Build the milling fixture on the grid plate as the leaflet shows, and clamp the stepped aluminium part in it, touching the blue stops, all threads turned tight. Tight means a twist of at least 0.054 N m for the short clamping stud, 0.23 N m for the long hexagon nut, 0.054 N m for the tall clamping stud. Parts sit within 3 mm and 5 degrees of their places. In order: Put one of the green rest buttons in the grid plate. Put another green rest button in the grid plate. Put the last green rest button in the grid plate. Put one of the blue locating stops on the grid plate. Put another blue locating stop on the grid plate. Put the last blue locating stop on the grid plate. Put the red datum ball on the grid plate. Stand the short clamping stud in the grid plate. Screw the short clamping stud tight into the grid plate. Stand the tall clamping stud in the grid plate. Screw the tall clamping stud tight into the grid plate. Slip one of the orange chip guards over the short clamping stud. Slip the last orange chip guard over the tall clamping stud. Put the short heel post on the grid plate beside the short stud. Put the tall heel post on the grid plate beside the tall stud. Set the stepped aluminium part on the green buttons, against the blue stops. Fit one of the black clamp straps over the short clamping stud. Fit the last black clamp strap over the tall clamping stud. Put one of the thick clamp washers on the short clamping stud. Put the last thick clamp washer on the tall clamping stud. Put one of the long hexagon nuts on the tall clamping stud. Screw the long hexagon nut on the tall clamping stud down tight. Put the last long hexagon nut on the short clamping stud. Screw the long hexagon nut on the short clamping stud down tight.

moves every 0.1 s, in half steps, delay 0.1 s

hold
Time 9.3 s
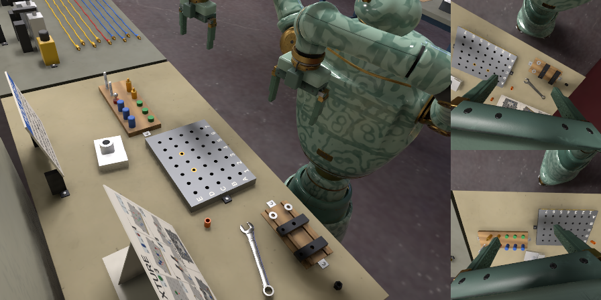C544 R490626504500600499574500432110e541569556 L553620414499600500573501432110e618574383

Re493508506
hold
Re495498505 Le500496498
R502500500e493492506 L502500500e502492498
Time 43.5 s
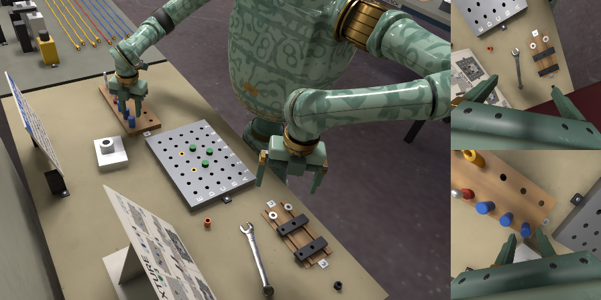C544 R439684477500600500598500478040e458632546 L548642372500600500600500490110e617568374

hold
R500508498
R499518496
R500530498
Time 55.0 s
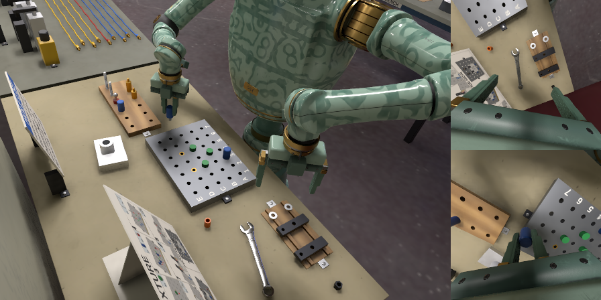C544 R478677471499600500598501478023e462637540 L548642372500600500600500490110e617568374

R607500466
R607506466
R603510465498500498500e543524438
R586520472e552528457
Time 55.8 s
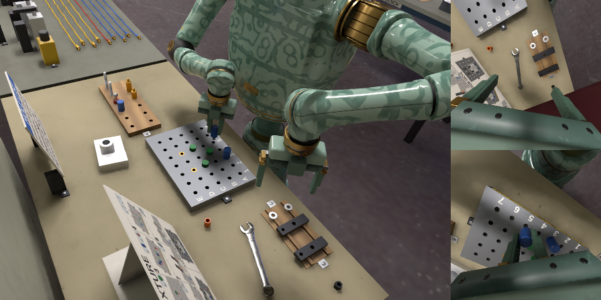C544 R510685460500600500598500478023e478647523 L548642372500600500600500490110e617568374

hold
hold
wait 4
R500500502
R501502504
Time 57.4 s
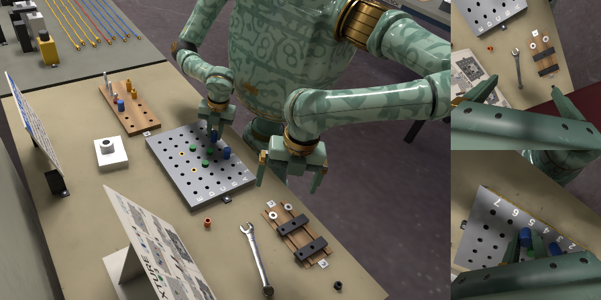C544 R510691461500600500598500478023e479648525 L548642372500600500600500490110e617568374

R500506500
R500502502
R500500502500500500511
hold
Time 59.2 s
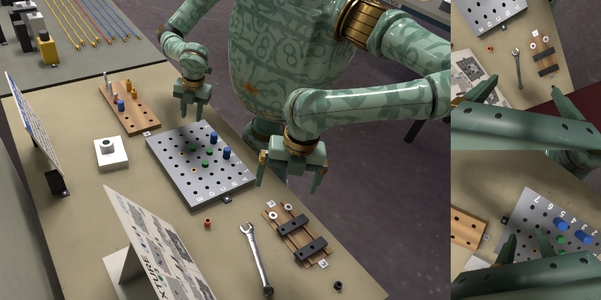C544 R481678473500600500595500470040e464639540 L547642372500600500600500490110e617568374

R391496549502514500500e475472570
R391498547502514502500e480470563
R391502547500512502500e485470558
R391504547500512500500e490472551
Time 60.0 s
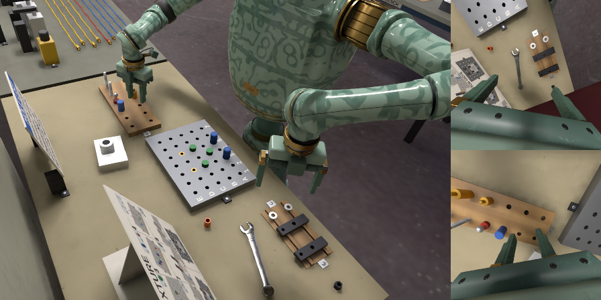C544 R436679493500600500589500455040e458628561 L547642372500600500600500490110e617568374

R431524530500502502500
R461522518
R485514507
hold
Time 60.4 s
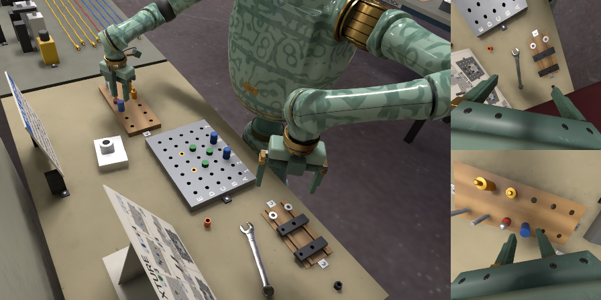C544 R425684498500600500589500454040e458627562 L547642372500600500600500490110e617568374

hold
hold
hold
R500508498
R499520496
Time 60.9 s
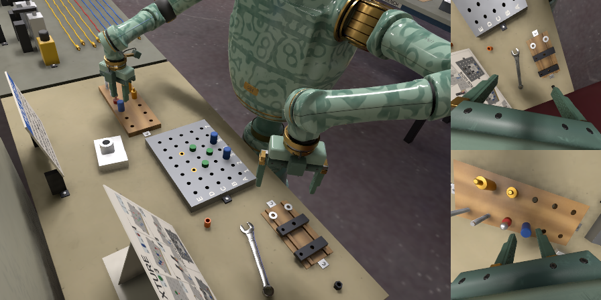C544 R425685497500600500589500454040e459628562 L547642372500600500600500490110e617568374

R500530498
R500534500
R500532502
R502524500500500500500
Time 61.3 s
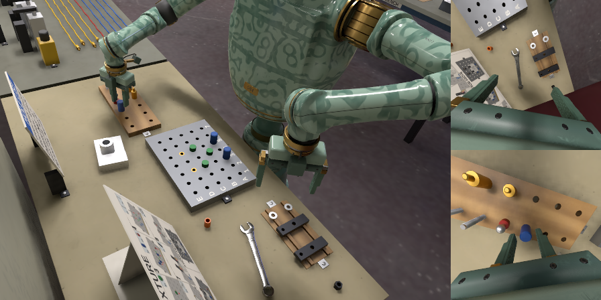C544 R425691497500600500589500454040e461631560 L547642372500600500600500490110e617568374

R502512500
hold
hold
R500500500500500500472
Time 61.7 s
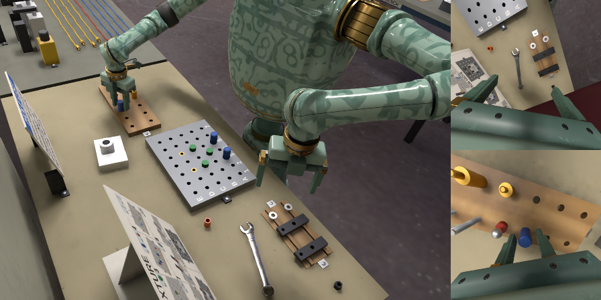C544 R425693497500600500589500454040e461631560 L547642372500600500600500490110e617568374

hold
hold
hold
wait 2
R500486502
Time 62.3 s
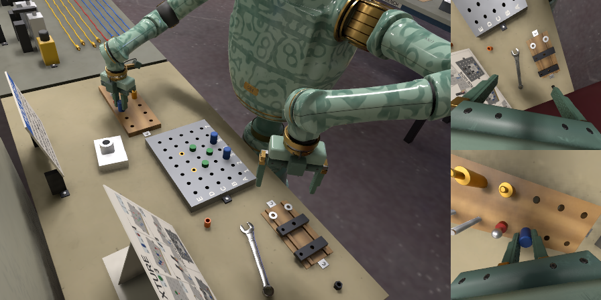C544 R425694497500600500589500454023e461631559 L548642372500600500600500490110e617568374

R500472500
R505460497
R516456491
R545458468500502500500e496500491
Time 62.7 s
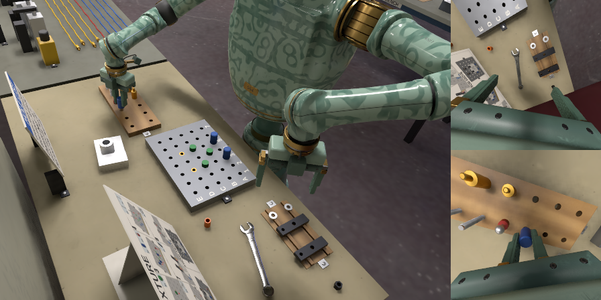C544 R426687497500600500589500454023e459629561 L547642372500600500600500490110e617568374

R571464449500506500500
R589470435500508500500
R600478429500508498500
R602482428500508498500
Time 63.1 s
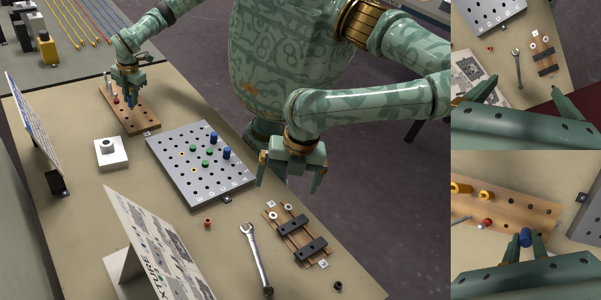C544 R442680485499600500587501450023e459631553 L548642372500600500600500490110e617568374

R602486428500510498500e509526433
R599490427498510500500e515526425
R599490427498510500500e517522421
R600492429500510498500e520516416
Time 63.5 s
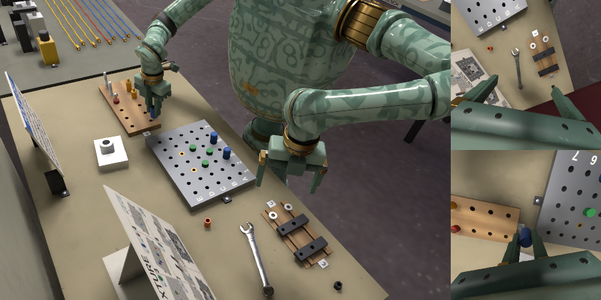C544 R464678469499600500583501444023e461636537 L547642372500600500600500490110e617568374

R602494428500512498500e525514413
R602496428498512500500e533512412
R600498429498510500500e539510412
R600500429498508498500e548508413
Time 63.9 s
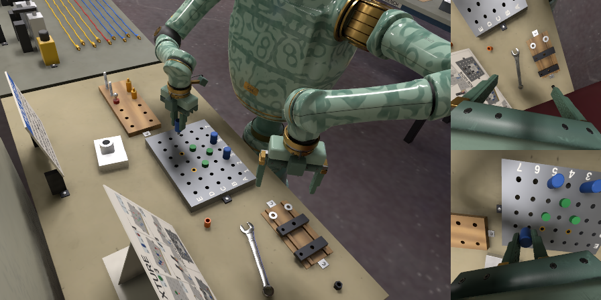C544 R486677453499600501578501437023e468639517 L547642372500600500600500490110e617568374

R600502429498508498500e558508415
R600508429498508500500e568506421
R594512432e573502428
R577518446498502498500
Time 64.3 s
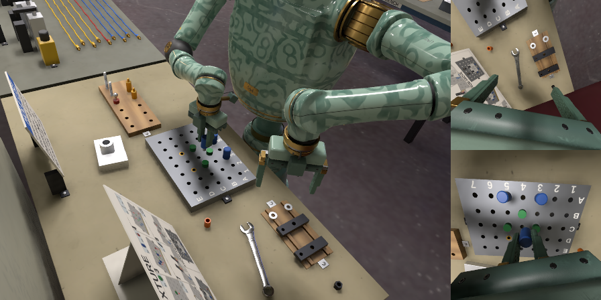C544 R508679437499600501574501433023e482640499 L547642372500600500600500490110e617568374

R554524463
R525528483
R507528496
R498518502
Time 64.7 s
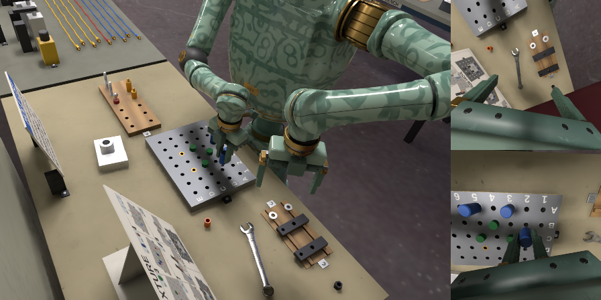C544 R517684430500600500574500432023e489640495 L548642372500600500600500490110e617568374

hold
hold
hold
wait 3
R502500502
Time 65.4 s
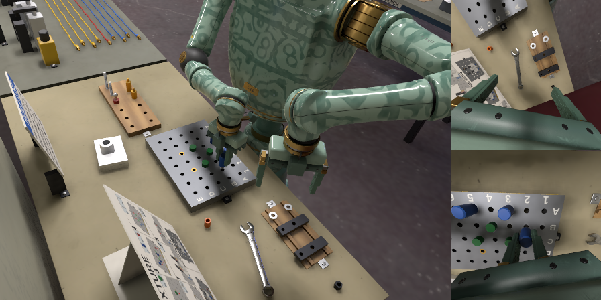C544 R517686430500600500574500432023e489641496 L548642372500600500600500490110e617568374

R502502502
R502502502
R502500502
R502502502
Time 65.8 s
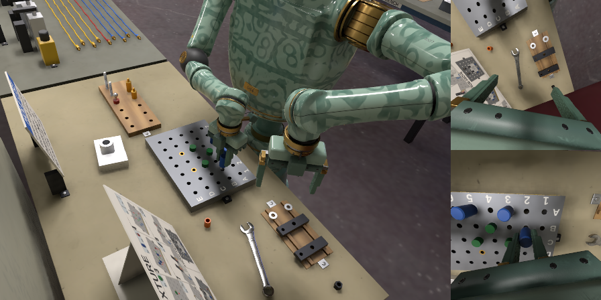C544 R518687430500600500574500432023e489641496 L548642372500600500600500490110e617568374

R500506502
R500508502
R500510502
R500510500
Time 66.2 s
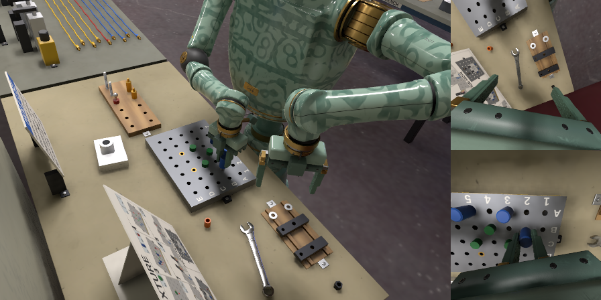C544 R518689430500600500574500432023e490641497 L548642372500600500600500490110e617568374

R500510500
R500510500
R500510502
R500506502
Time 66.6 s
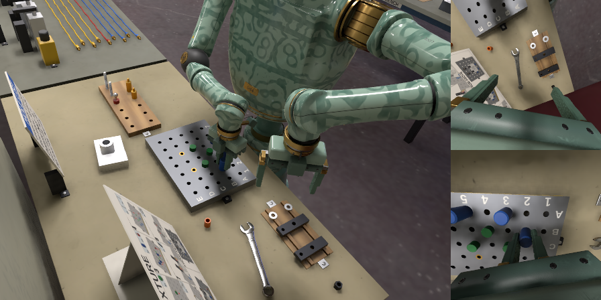C544 R518691430500600500574500432023e490642497 L548642372500600500600500490110e617568374

R500502500
R500500500500500500511
hold
hold
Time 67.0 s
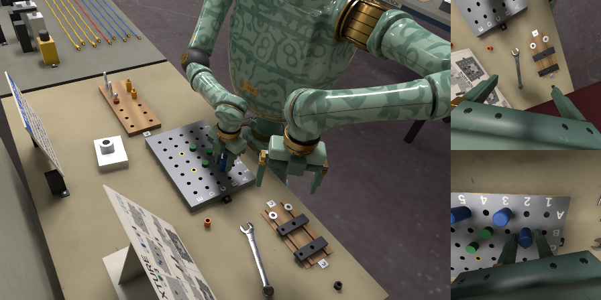C544 R518692430500600500574500432034e490642497 L548642372500600500600500490110e617568374

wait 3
R500482500
R500466502
R497458505
R486458511
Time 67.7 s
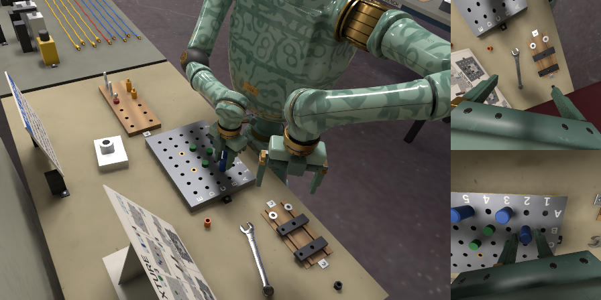C544 R518687430500600500574500432034e489641496 L548642372500600500600500490110e617568374

R460464533500498500500
R433472554502496500504
R412480569502494500500
R403486575502494500500e432498579
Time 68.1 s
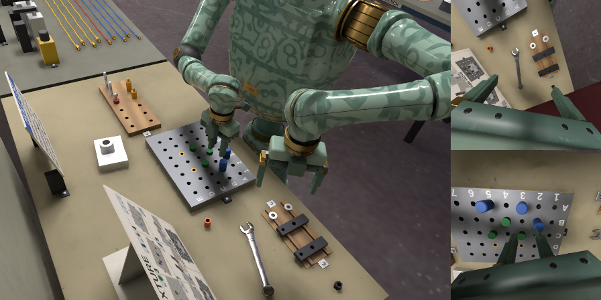C544 R507679439500600499575500434038e477641506 L548642372500600500600500490110e617568374

R401490577502492500500e440496586
R404494579502492502500e445490589
R402496579502490502500e451486592
R400496580502490500500e459484592
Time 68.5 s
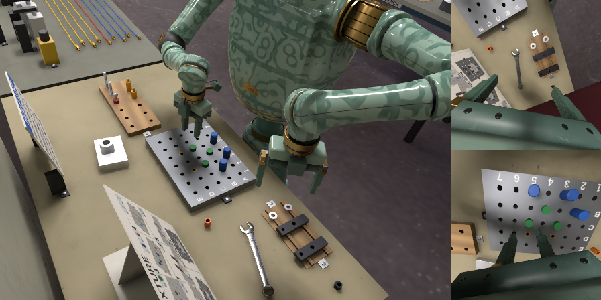C544 R486677456500600499579500439038e465639526 L548642372500600500600500490110e617568374

R400498580502490500500e468480592
R401500577502490500500e475478589
R401502577502490502500e483476585
R403502577502490502500e488474580
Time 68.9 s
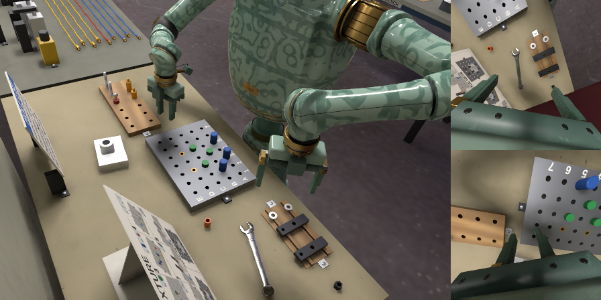C544 R464677473501600500584499445038e460635546 L547642372500600500600500490110e617568374

R401504577502492500500e493472575
R401506577502492500500e495472568
R401506577500492502500e496472562
R403508577500492502500e499474553
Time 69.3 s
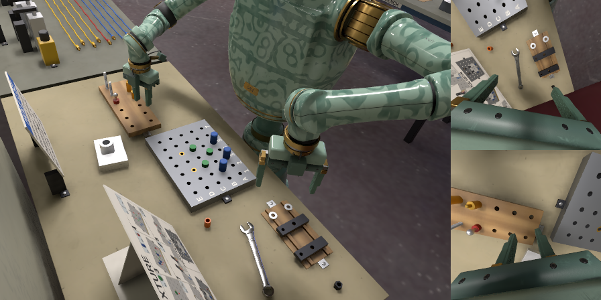C544 R442678490501600500587499451038e459628561 L547642372500600500600500490110e617568374

R405514576e501478543
R412518571e502484530
R435520552500498502500
R461520530
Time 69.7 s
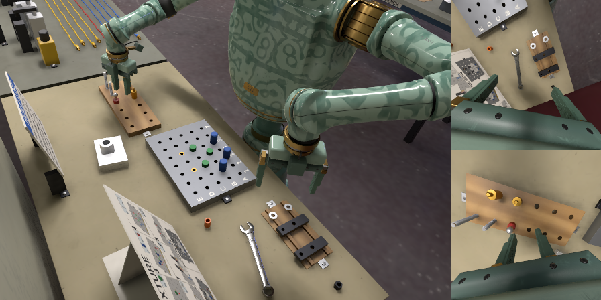C544 R421682506500600500589500454038e459625568 L547642372500600500600500490110e617568374

R484514513
R496504503
hold
hold
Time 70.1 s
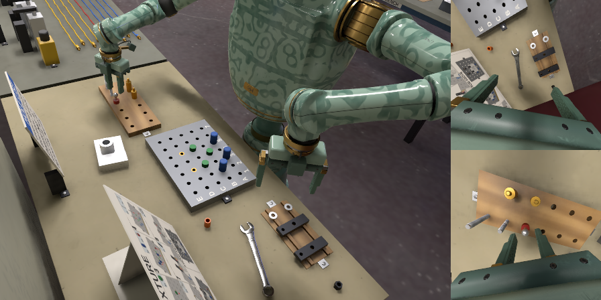C544 R419683508500600500589500454038e459625568 L548642372500600500600500490110e617568374

hold
R498512498
R493526495
R495540497
R498546500
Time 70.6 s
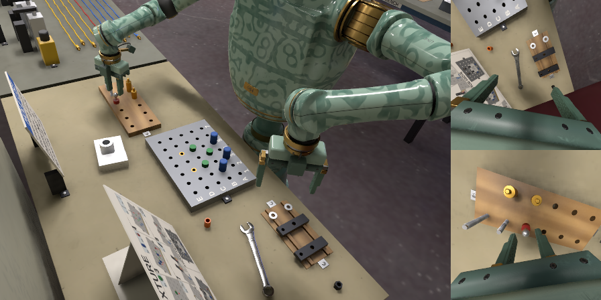C544 R418687507500600500589500454038e460628566 L548642372500600500600500490110e617568374

R502542500500500500500
R502532500
R500518500500500500500
hold
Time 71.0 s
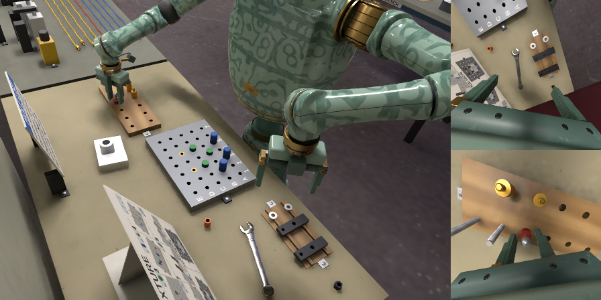C544 R418696508500600500589500454038e462631564 L548642372500600500600500490110e617568374

hold
R500498500500500500472
hold
hold
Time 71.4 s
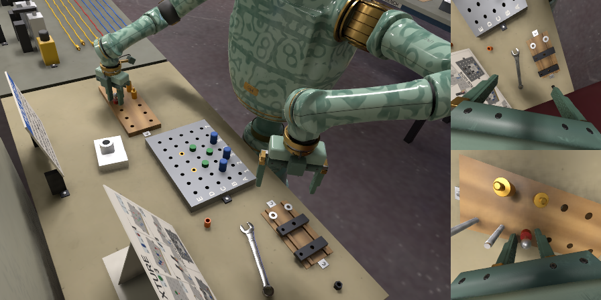C544 R418696508500600500589500454021e462631564 L548642372500600500600500490110e617568374

hold
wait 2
R502486500
R502472500
R506460499
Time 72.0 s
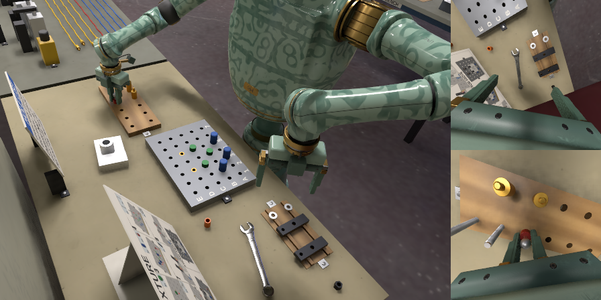C544 R418694507500600500589500454020e461629565 L547642372500600500600500490110e617568374

R517454494
R550456484500504500500e501492514
R584462471500508500500
R603470463500510500500
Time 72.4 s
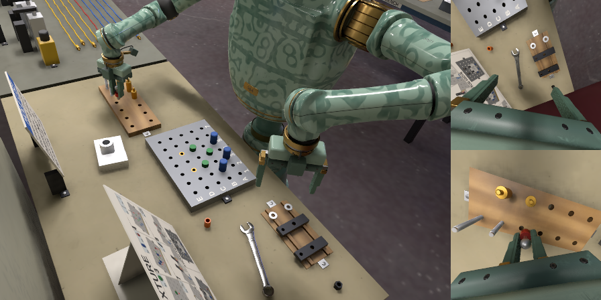C544 R426685505499600500588501452020e461627568 L547642372500600500600500490110e617568374

R612478459500512498500
R616484458499512496500
R616488458500514498500e511524475
R616492458500514498500e515532464
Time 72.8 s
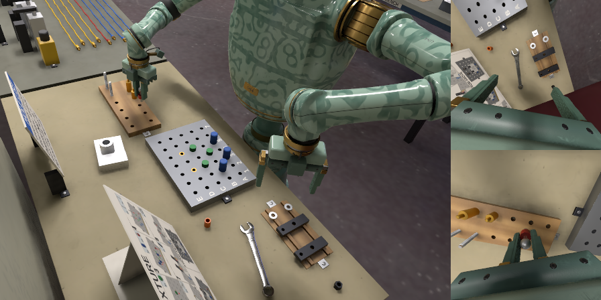C544 R450680496499600500583501445020e463630566 L547642372500600500600500490110e617568374

R618494456500514498500e514536456
R616498456500514498500e516538448
R616502458500512500500e523540440
R614506458498510500500e530542437
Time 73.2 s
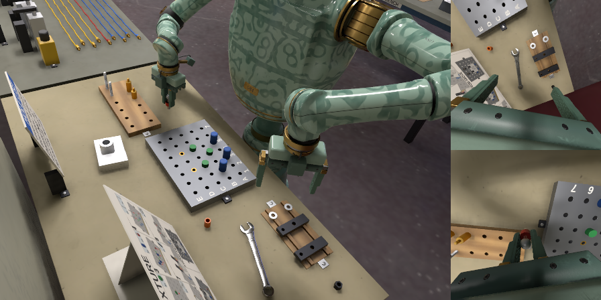C544 R478680485500600501576501435020e467638555 L547642372500600500600500490110e617568374

R610512459498508498500e536542438
R589520468e539536451
R561526477500502498500e539526472
R531530490
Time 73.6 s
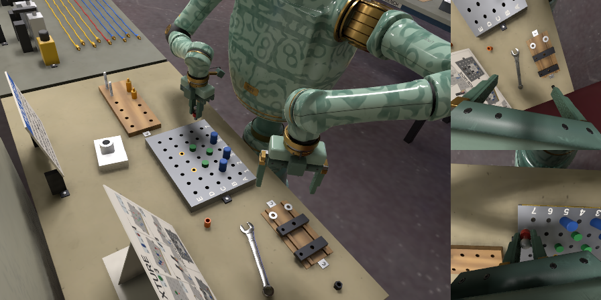C544 R496684478500600500574500433020e475646544 L548642372500600500600500490110e617568374

R510528498
R500516502
hold
hold
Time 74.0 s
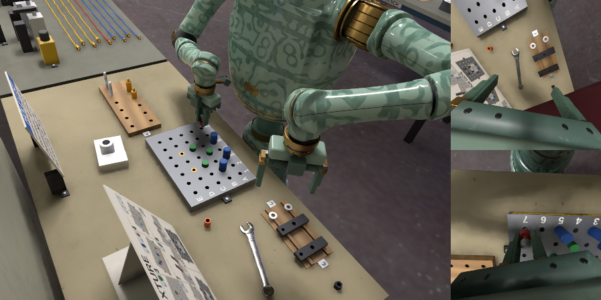C544 R499688477500600500574500432020e477647545 L547642372500600500600500490110e617568374

hold
hold
hold
R500500500
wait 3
R500502502
R501504504
R501508504
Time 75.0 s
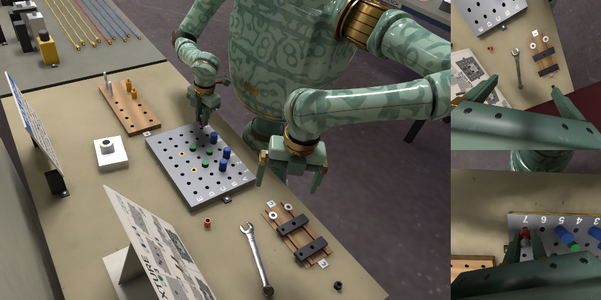C544 R499689477500600500574500432020e477647545 L548642372500600500600500490110e617568374

R500510502
R500510500
R500510500
R502510500
